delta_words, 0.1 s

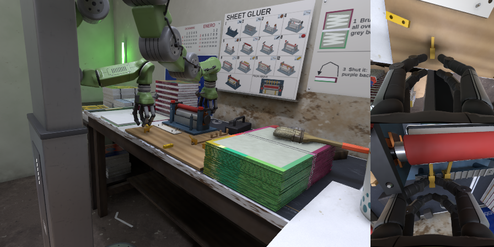R 132 239 1199, 1 98 21, -63 -16 76, 7, tips 18 -11 146, 18 11 146, -18 6 144, -18 -5 144. L -185 271 1045, 0 100 -1, 76 0 -65, 19, tips 18 18 147, 18 -18 146, -18 -18 146, -18 18 146. Base. Camera 1185, 1 25 97, 100 -5 0

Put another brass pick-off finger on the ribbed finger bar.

R right 0 tipaway 0 close 7t500507497i500491497m500493497r500507497 L right 1 down 8 ccw 1 close 1i500500500m500500500r500500500 B500500500
